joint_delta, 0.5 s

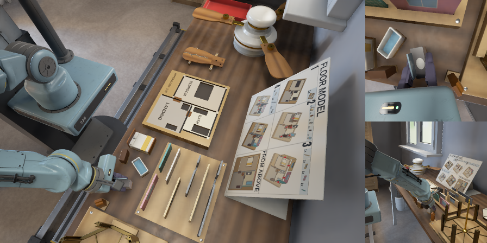R joints 86 61 64 127 -102 24 -159, 470 -223 37, 53 18 -83, 32 -95 0, 21. Torso joints 449. Base. Camera 694 -287 688, -18 47 -87, 93 36 0

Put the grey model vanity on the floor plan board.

R456432570526505542614494 B500500500
